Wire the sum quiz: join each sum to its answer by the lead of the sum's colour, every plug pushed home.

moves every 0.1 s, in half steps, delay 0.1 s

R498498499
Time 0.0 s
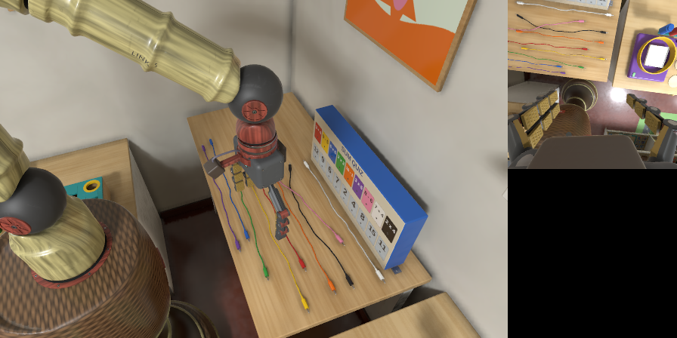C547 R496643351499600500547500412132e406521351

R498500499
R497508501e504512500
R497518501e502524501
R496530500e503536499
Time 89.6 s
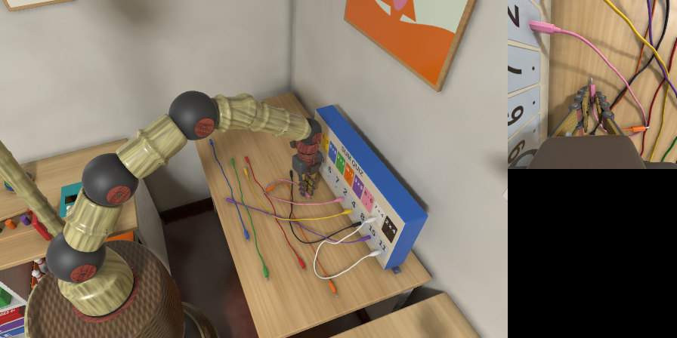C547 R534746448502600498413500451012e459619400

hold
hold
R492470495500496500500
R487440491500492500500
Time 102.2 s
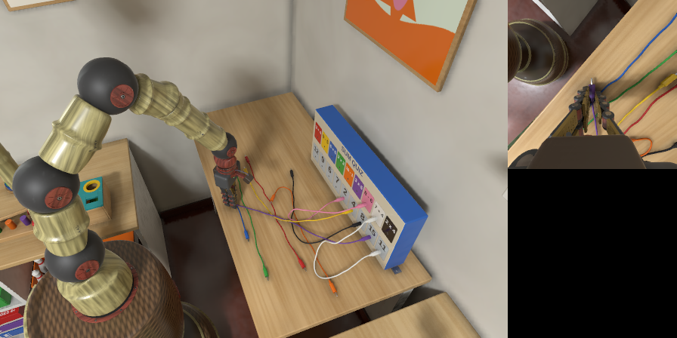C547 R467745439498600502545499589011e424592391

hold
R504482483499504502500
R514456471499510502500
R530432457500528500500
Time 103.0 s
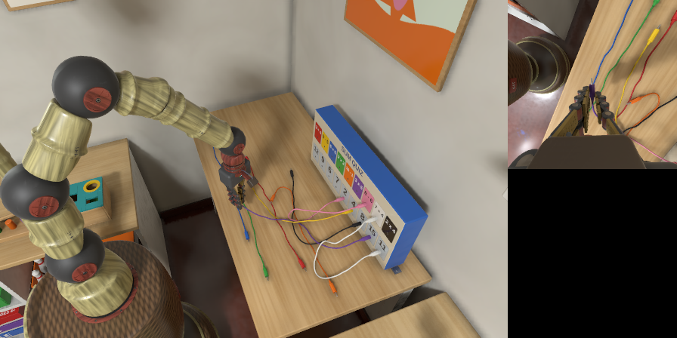C547 R476729426498600503574499568011e420585380

R547458452498558499500
R548460455500558500500
R550464459500558500500
R551466461498558499500
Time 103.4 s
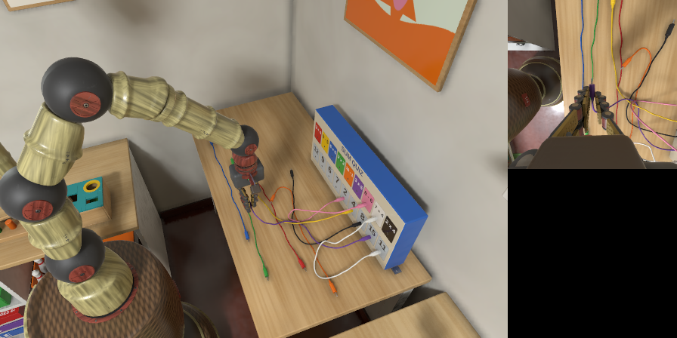C547 R486721416499600503595500531011e419582373

R553466465498558499500
R554468471500556500500
R557470474500556500500
R562470478500558500500
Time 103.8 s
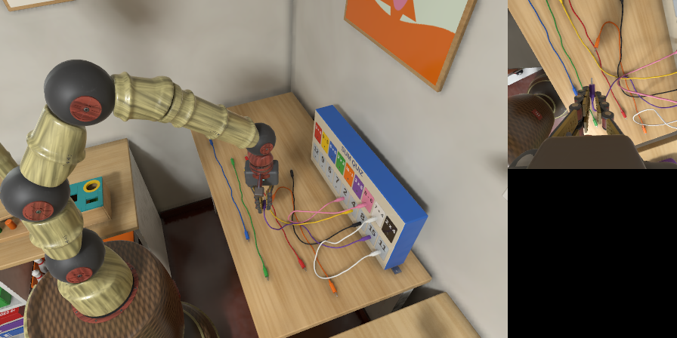C547 R498715410500600503599500488011e422581370

R562470480500558500500
R564470486500558500500
R568468491498556499500
R570468495498556499500
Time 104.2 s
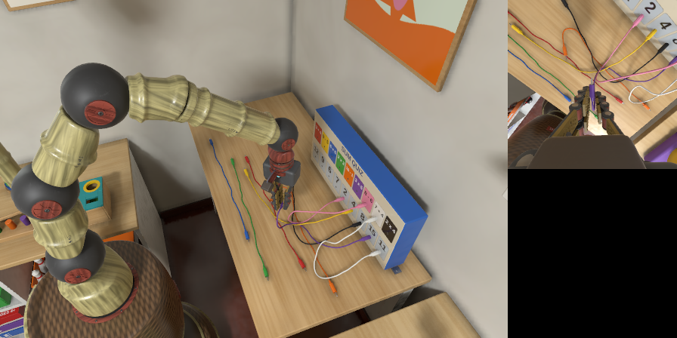C547 R512709407501600502585500448011e428583370

R573466497501558498500
R579462503501558498500
R585462509501556498500
R596470516500552500500
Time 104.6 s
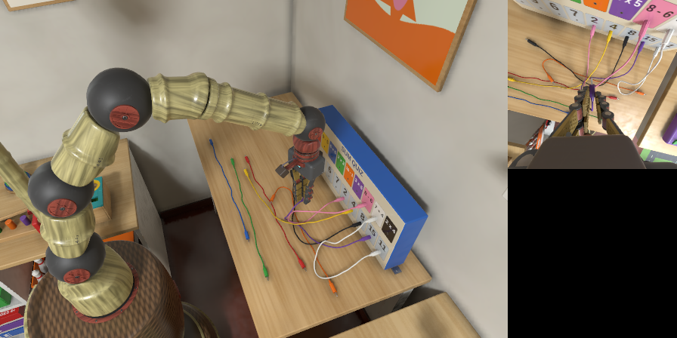C547 R529702407502600501556500417011e437587371

R602482522501546498500
R594512524501528498500
R574540521
R550548515
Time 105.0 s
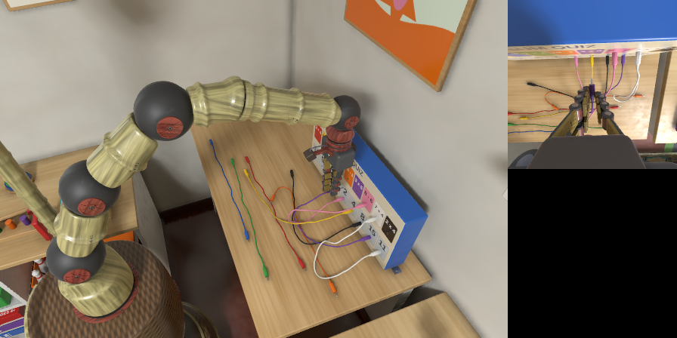C547 R549702412501600500532500405011e452597376

R531540510
R520522506
R512510503
R508500503
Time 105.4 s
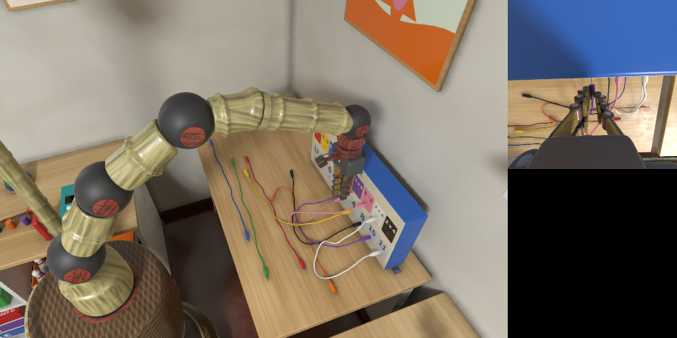C547 R556709414502600501532500405011e460605378

hold
R500498500
hold
hold
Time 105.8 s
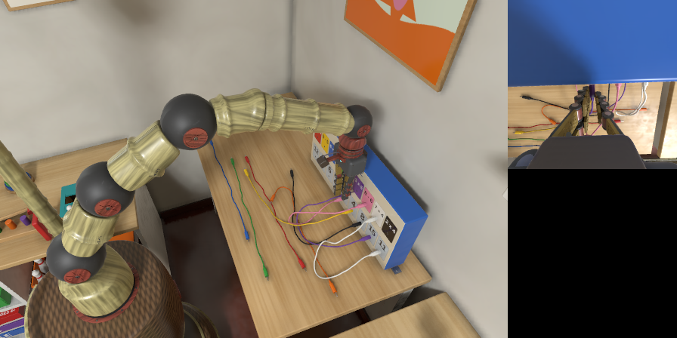C547 R557710415502600501532500405011e461606379

hold
hold
hold
R496496500
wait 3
R504496500
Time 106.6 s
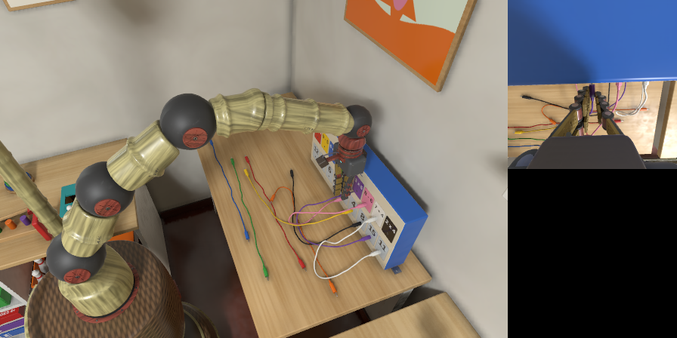C547 R557710415502600501532500405011e461606379

R511494502
R511496502
R508496503
R508496503
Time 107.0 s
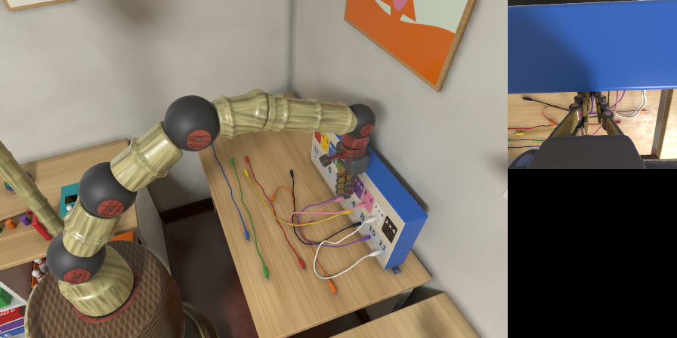C547 R559710415502600501532500405011e462608379

R510494504
hold
R504494500
hold
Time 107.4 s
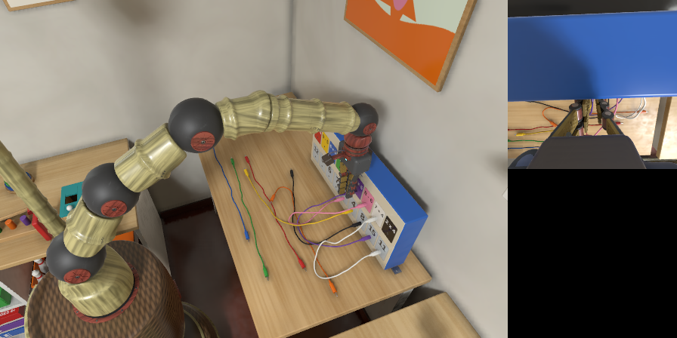C547 R561710416502600501532500405011e464610380

hold
R503496502
R506496502499500497500
R508496503500500496500
R508494503
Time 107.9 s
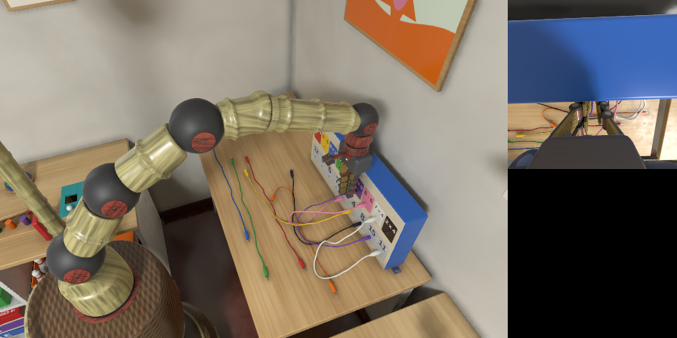C547 R561710416502600500532500405011e464610380

R510494504502500497500
R512492503
R514492504
R514492504
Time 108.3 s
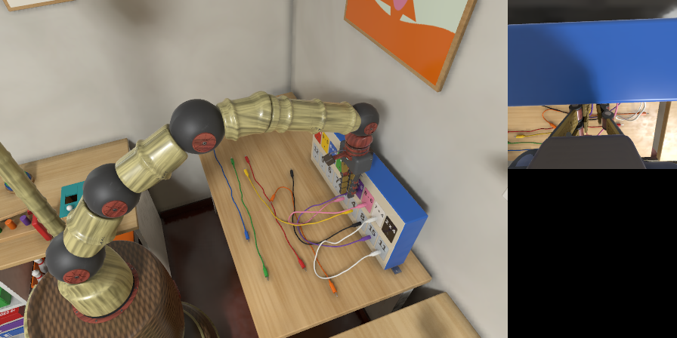C547 R562710416502600501532500405011e465611380

hold
hold
R503494499499500497500
R497496498500502500513
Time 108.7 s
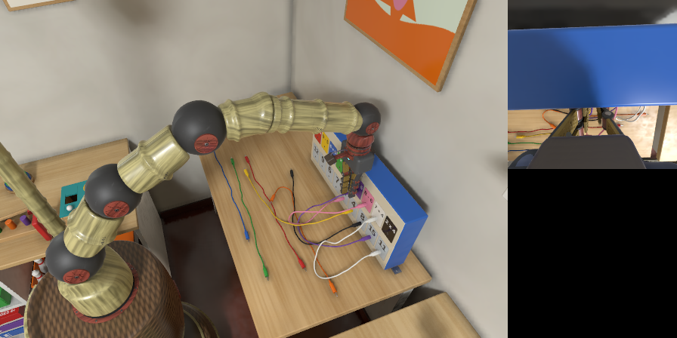C547 R563710416502600501532500405011e466612381

R497498498500502500500
hold
hold
R497496498
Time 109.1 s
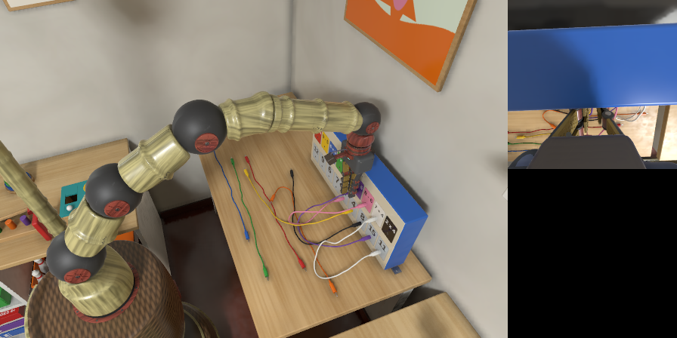C547 R563710416502600500531500405013e466611381

hold
R494492498
R482474495500496500500
R462454500500490500500
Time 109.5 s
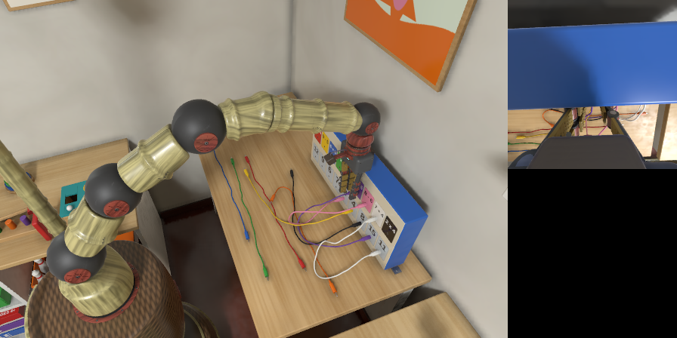C547 R562710416502600500531499405024e465611380

R438450530501474498500
R424468563500456500500
R427498584499444502500
R442520587499440502500
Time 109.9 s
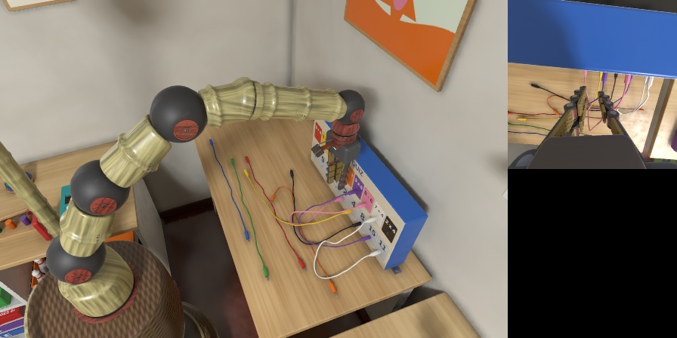C547 R551702422503600501548500413024e456602381

R452534583500440500500
R455536578500440500500
R454540575502440501500
R458542577502440501500
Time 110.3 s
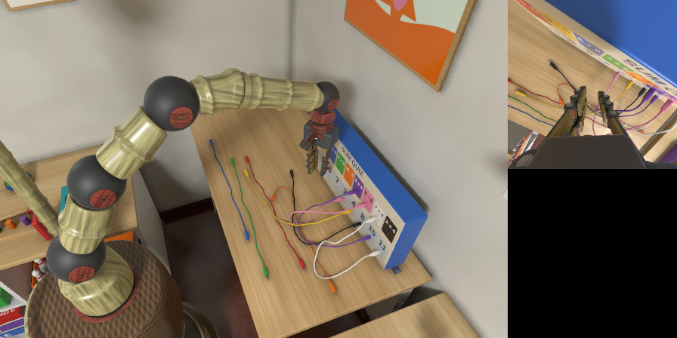C547 R540708441502600501582499442024e452603390

R458550580502440501500
R458556585500440500500
R459558583500448500500
R462558575503458499500
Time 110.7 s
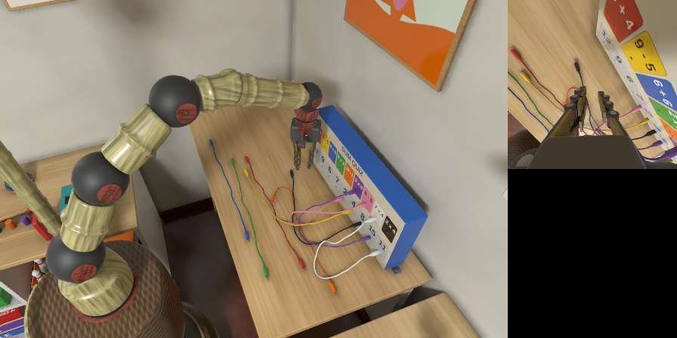C547 R531720458500600501599500483024e451608400

R470550559503474499500
R479538541
R489524524
R494516510502500501500
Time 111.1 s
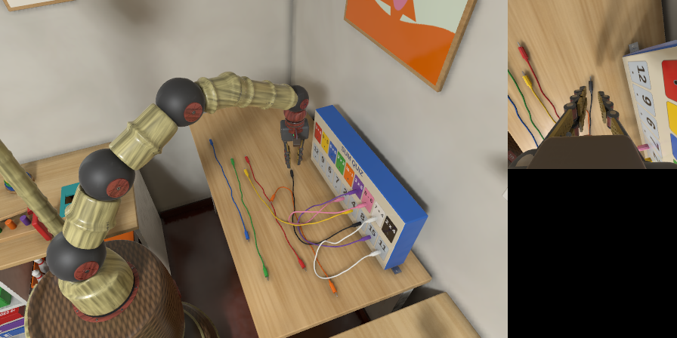C547 R524731472500600502600500504024e451615408

R496508502
R498502499
hold
Re508502505
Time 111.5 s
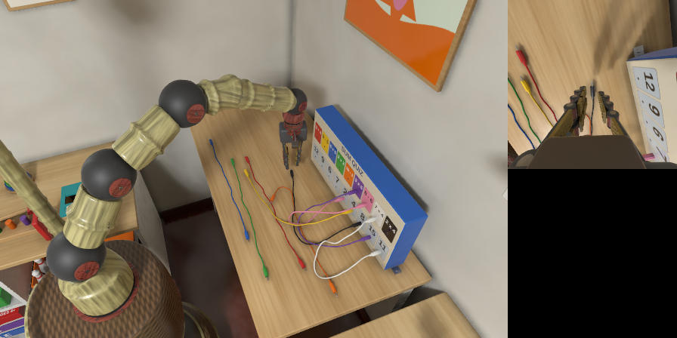C547 R523734474500600502600500505024e452617410

hold
hold
R499518483
R501540469501498498500
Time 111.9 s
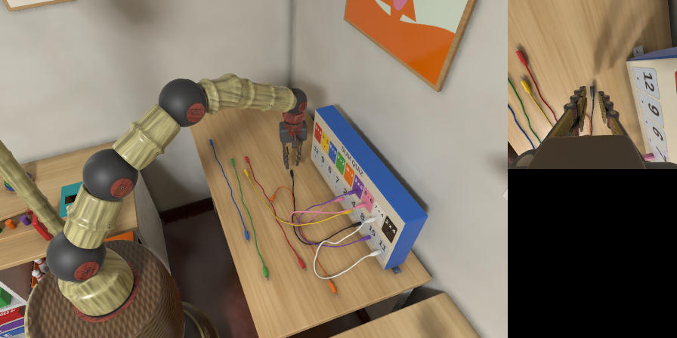C547 R523734474500600502600500504024e452617410

R501554472
R501548487
R500532496
R499514497500500500476
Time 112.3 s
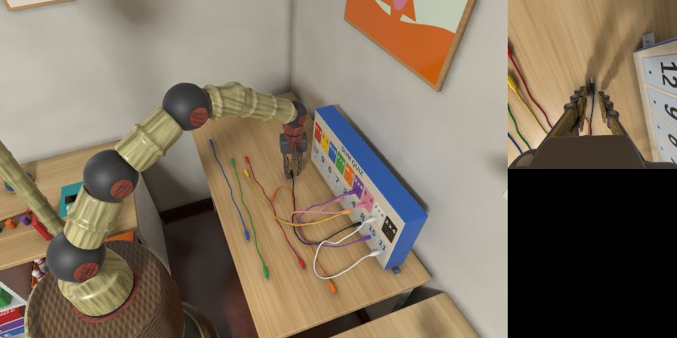C547 R524744470500600503600500505024e454620409

R499502497
R499504497
hold
hold
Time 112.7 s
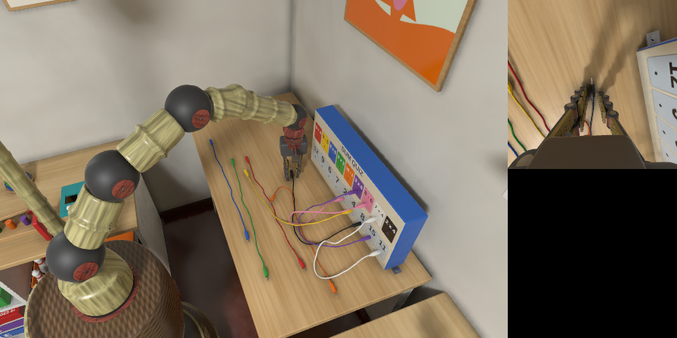C547 R524746470500600502600500505021e455621410

hold
hold
hold
R499498494
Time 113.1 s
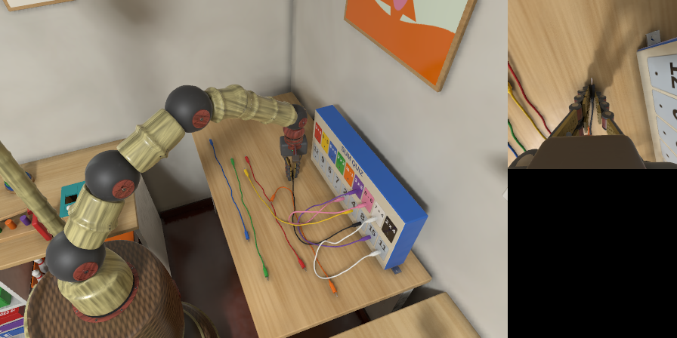C547 R524746470500600502600500505011e455621410

R488476485
R473450471501502498500
R455426448501512498500
R439426421499522502500
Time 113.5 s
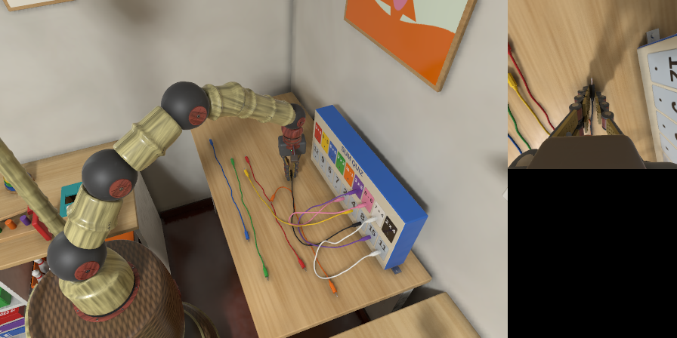C547 R522742467501600503600499505011e452616407

R442438401499532502500
R450452389499538502500
R461458383498542503500
R469460378498544503500
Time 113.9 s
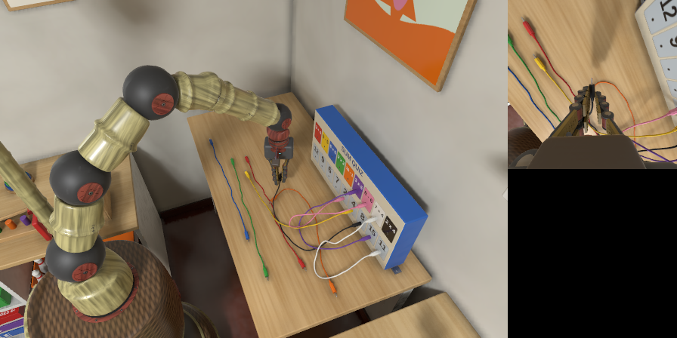C547 R510729448502600503599498483011e440598393

R480460376498546503500
R491460373499548502500
R505460373499550502500
R516460375499550502500
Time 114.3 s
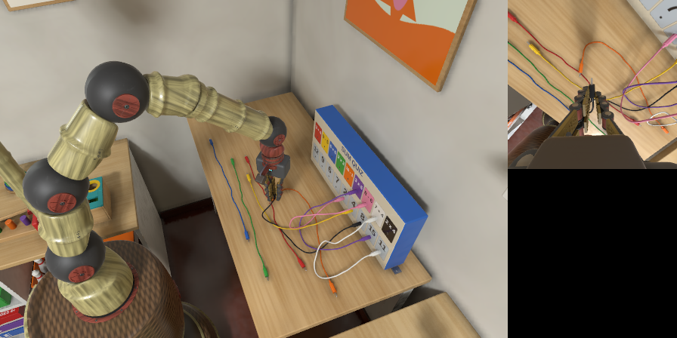C547 R505721422502600503588500452011e431587378

R530460379496548502500
R540458381496546502500
R555456388497546501500
R567454396498544499500
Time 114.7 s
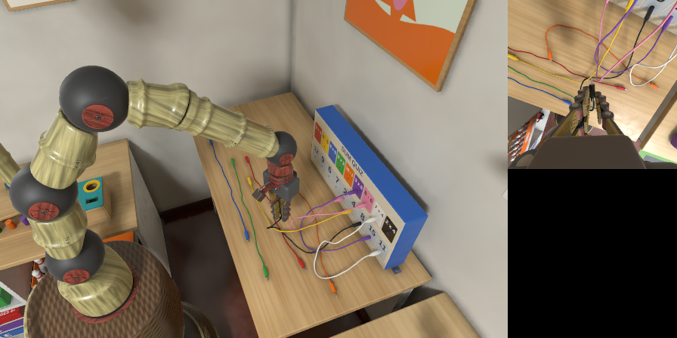C547 R511713397502600502566500424011e428583366

R581454407497540501500
R592452419497534501500
R603454435498528499500
R613456453498522499500
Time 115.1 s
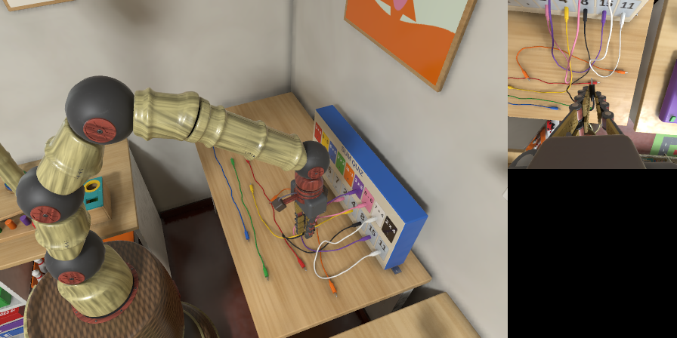C547 R527704377501600501541501409011e435584360

R618466476498512499500
R620484494
R608518510
R587546520
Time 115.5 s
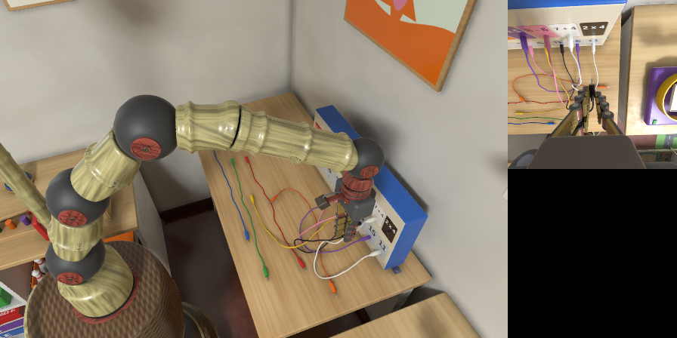C547 R553697371501600501531500405011e452594359

R560556522
R537546516
R521528511
R515512510
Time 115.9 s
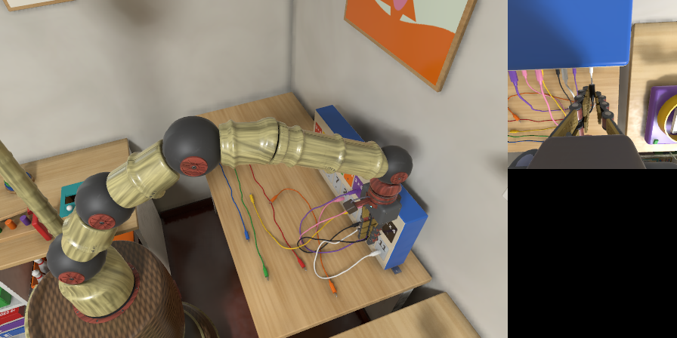C547 R567708374501600500531500405011e466606361

R510502506
R503500502
hold
hold
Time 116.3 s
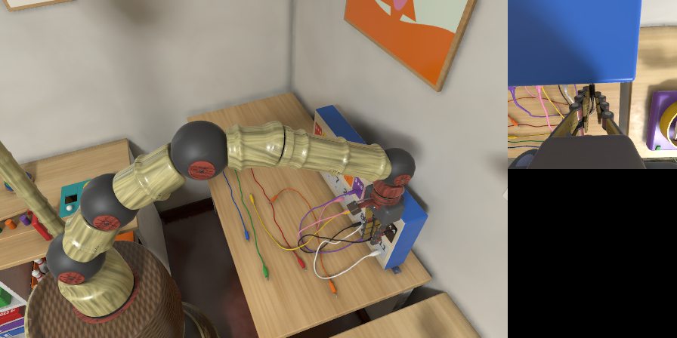C547 R570710375502600500532500405011e468609361

hold
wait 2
R498496503
hold
hold
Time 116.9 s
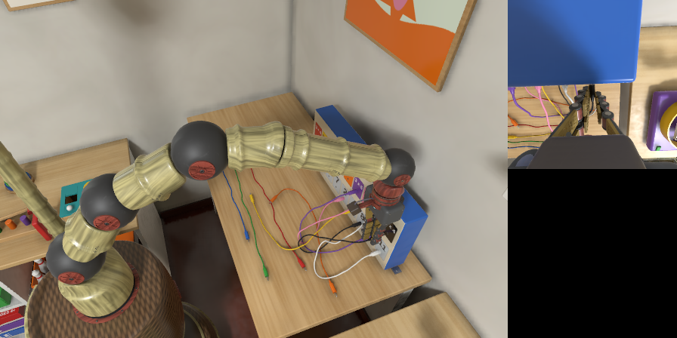C547 R570710375502600500532500405011e468609361

hold
R503496502
R510496506500498500500
R510496506
R508496505
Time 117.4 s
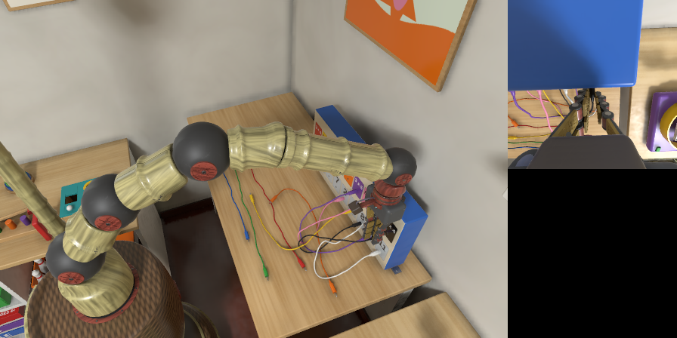C547 R571710376502600500532500405011e469610362

R508494503
R510494504501500498500
hold
hold
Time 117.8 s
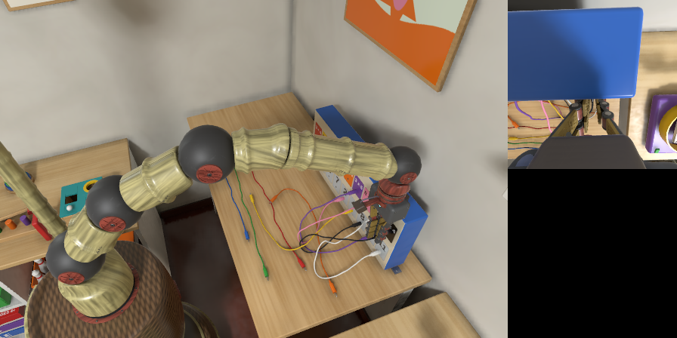C547 R573710377501600501532500405011e471612362

hold
R507494504500500496500
R508494505
R510492506
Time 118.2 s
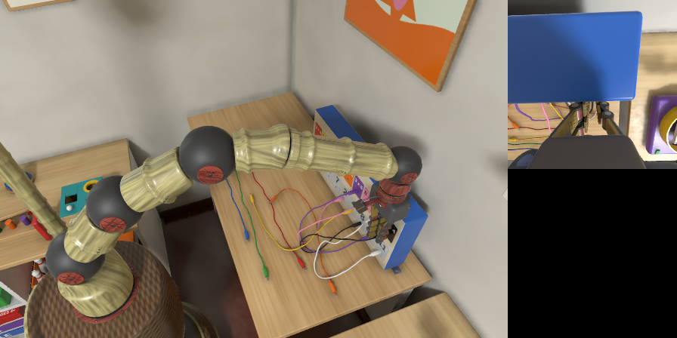C547 R574710377502600501532500405011e471613362

R510492506500500496500
R513492506502500494500
R515492507
R516490508
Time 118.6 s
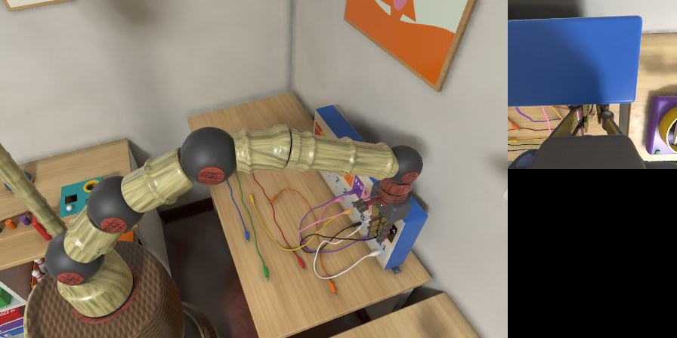C547 R575710377502600500532500405011e472614363

R516490508
hold
R513490506
hold
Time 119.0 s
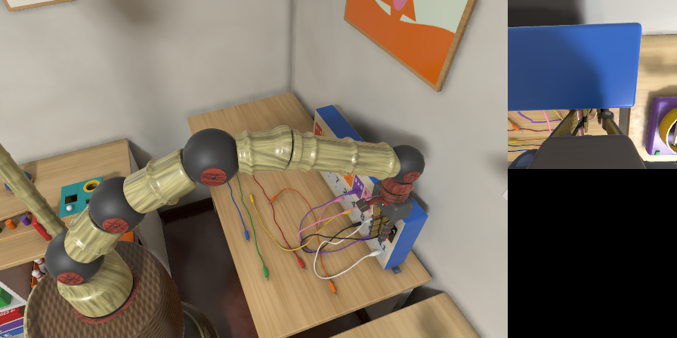C547 R576710377502600500532500405011e473615363

hold
R502494504500500496500
R497496501501500498513
R496496500
R496496500500500500500
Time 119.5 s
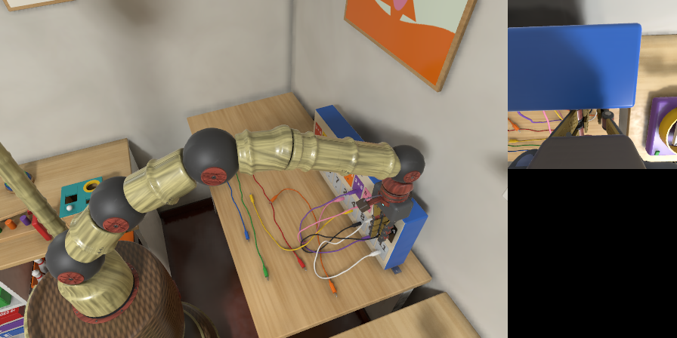C547 R576710377502600501532500405011e473615363

hold
hold
hold
hold
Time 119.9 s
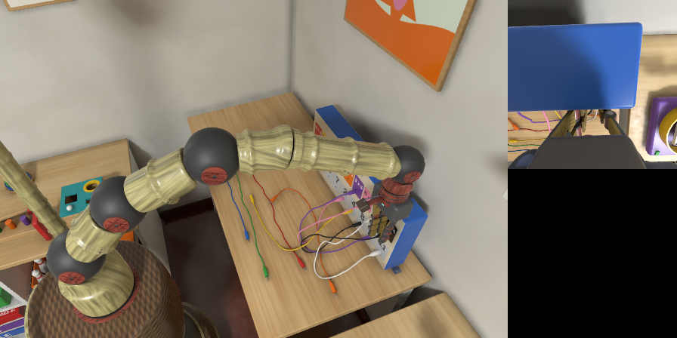C547 R575711377502600500532500405021e473614363

hold
R494492501
R479474499500504500500
R461454499501512498500
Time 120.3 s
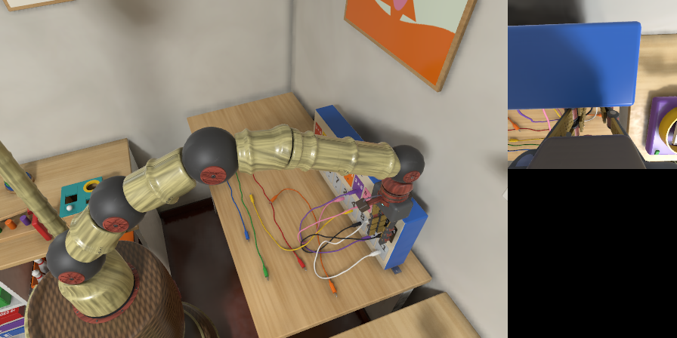C547 R575710377502600500532500405024e472614363

R440446516501530498500
R424454537501548498500
R427472551501556498500
R436486552502558501500
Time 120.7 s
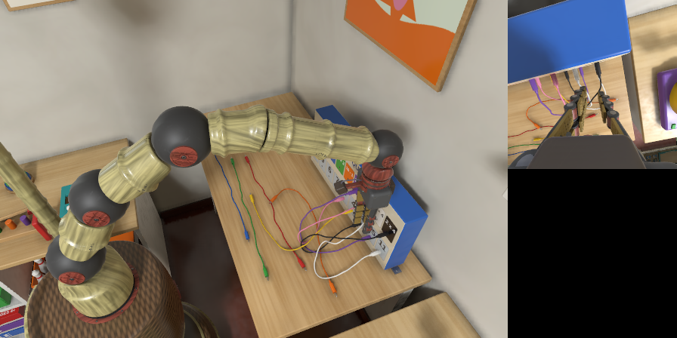C547 R562700382504600500506500400024e461602363

R444498550502560501500
R448502548503560499500
R449502546503558499500
R452502545501558498500
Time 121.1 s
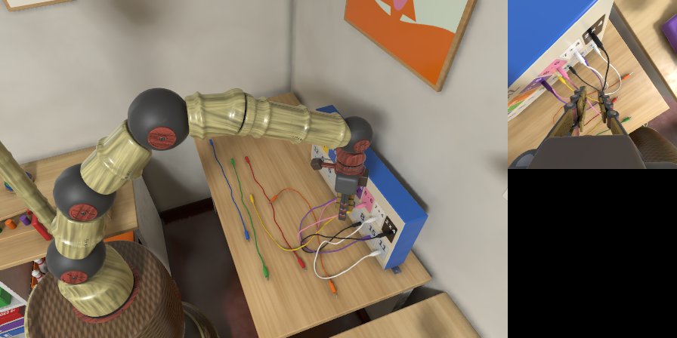C547 R550701392505600500463501407024e452595367

R455506545501558498500
R455510545501560498500
R456510543501560498500
R457512541501558498500
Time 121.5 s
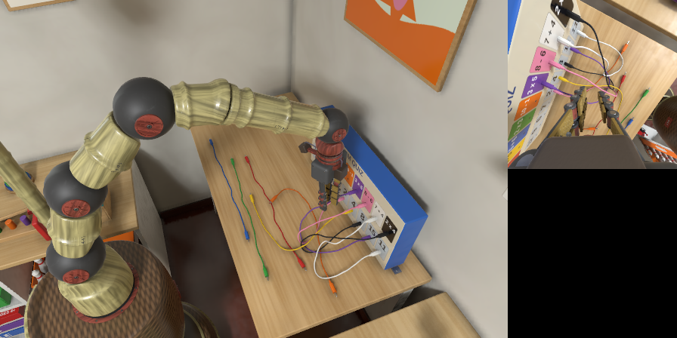C547 R541703402506600497427502432024e446592371

R459514542501558498500
R458514544500560500500
R458516544500560500500
R459518545501558498500
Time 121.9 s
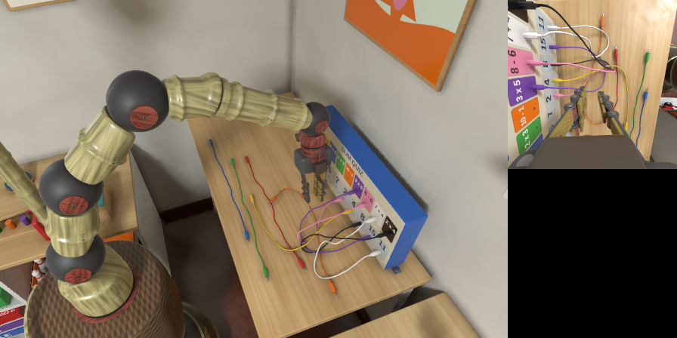C547 R532706412505600494405503469024e442591376

R458522544501558498500
R457524546500560500500
R455528547500560500500
R456532550500558500500
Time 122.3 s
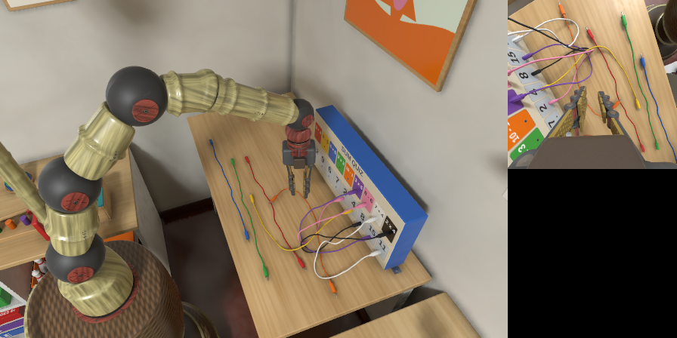C547 R523712422503600491401504512024e440592381

R451540554500558500500
R449546558500558500500
R448552559500548500500
R450552556500534500500
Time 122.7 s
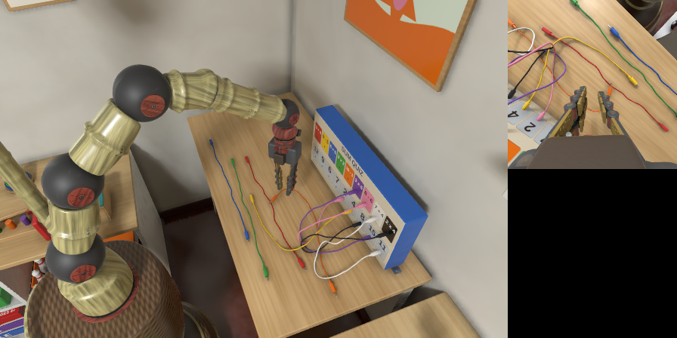C547 R513722434500599490415505552024e440595389

R459548542500518500500
R472540529
R485526516503500499500
R491518506
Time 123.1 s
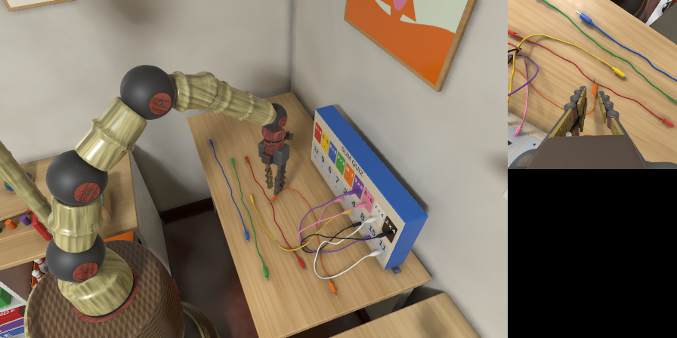C547 R505732443499599489421506561024e440600396

R494508501
R498502499
hold
hold
hold
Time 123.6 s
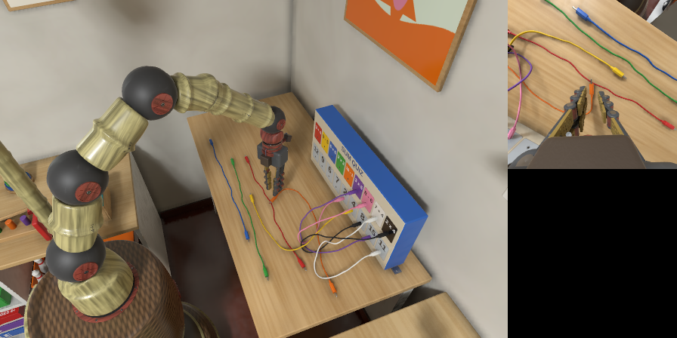C547 R505734444499599490421505561024e440601397

hold
hold
R500496496
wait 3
R508518503500500500497
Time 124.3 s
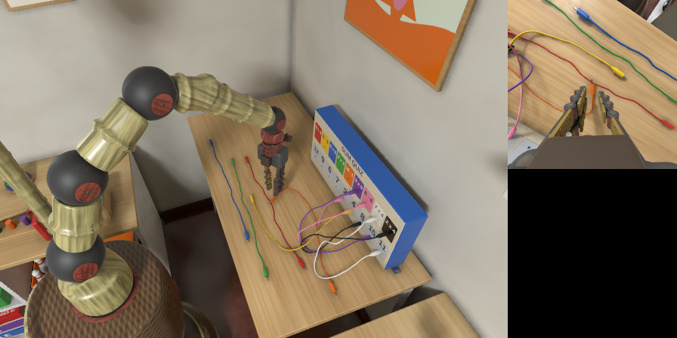C547 R505734443499599490421505561024e440601397

R516538505
R512548503500502500500
R506540499
R500526496
